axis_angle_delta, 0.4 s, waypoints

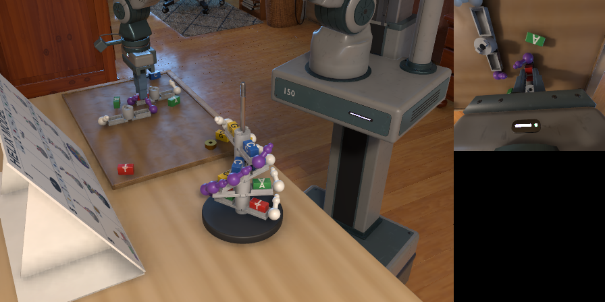R 393 -378 37, 0 0 -100, -34 -94 0, 14. Camera 1116 574 598, -63 -57 -54, -67 75 -1

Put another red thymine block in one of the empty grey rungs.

position: 0.0 0.0 -0.2; gripper: 2.6
